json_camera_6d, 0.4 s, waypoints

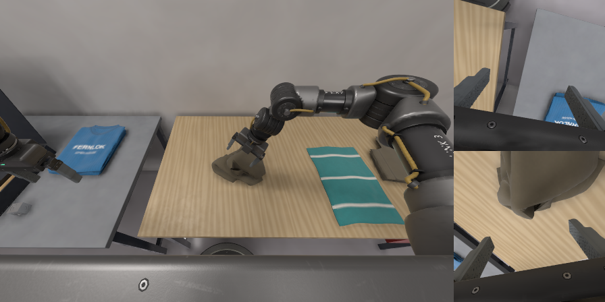R 58 19 634, -35 53 77, 80 60 -5, 110. L -480 75 421, 0 62 79, -100 0 0, 110. Base. Head 0 52. Camera 1498, 0 -62 -79
{"right": {"position": [0.058, 0.019, 0.634], "rotation": [0.493, -0.595, 0.635, 0.795, 0.604, -0.052], "gripper": 0.110}, "left": {"position": [-0.480, 0.075, 0.421], "rotation": [-0.001, 0.788, -0.616, -1.000, 0.000, 0.001], "gripper": 0.110}, "base": [0.000, 0.000, 0.000], "head": [0.002, 0.907]}

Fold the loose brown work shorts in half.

{"right": {"position": [0.106, 0.037, 0.658], "rotation": [0.883, -0.137, 0.448, 0.330, 0.861, -0.388], "gripper": 0.110}, "left": {"position": [-0.480, 0.075, 0.420], "rotation": [-0.001, 0.788, -0.616, -1.000, -0.001, 0.001], "gripper": 0.110}, "base": [0.000, 0.000, 0.000], "head": [0.001, 0.907]}
